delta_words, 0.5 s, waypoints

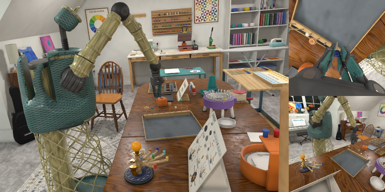R 57 583 1736, 1 100 0, -94 1 -35, 16. Base. Camera 1560, -2 32 95, 100 8 0

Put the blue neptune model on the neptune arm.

R left 13 up 6 near 192 ccw 3 close 16 B500500500
